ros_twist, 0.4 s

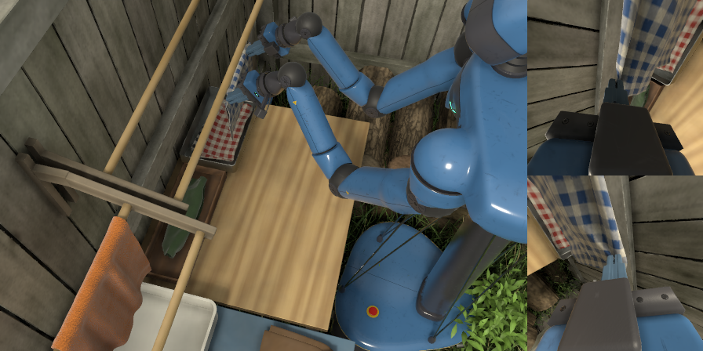R 704 -199 324, 79 11 -60, 59 9 80, 2. L 676 -4 324, 80 11 -59, -59 -8 -80, 2. Base. Camera 152 812 1423, 25 -47 -85, -91 -41 -5

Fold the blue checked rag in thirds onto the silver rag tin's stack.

right_twist: {linear: {x: -0.076, y: -0.004, z: -0.009}, angular: {x: -0.03, y: 0.25, z: 0.00}}
right_gripper: {position: 0.000}
left_twist: {linear: {x: -0.075, y: -0.005, z: -0.009}, angular: {x: -0.04, y: 0.24, z: 0.01}}
left_gripper: {position: 0.000}
cmd_vel: {linear: {x: 0.000, y: 0.000}, angular: {z: 0.000}}
